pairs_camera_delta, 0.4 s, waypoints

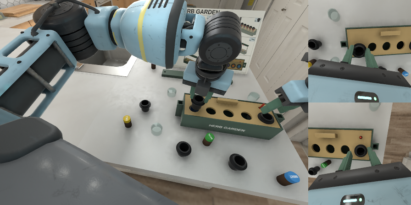R 371 21 406, -4 46 89, 100 -3 6, 46. L 148 -19 428, 12 47 87, 90 32 -30, 34. Base. Head 26 47. Camera 1342, 0 -68 -73

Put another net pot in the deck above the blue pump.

L: position x=-5 y=+7 z=+10 rotation rx=+0.5 ry=+0.0 rz=+0.0 grip=-33 | base forward=+0 left=+0 turn_left=+0.0 | head pan=-0.1 tilt=-0.1
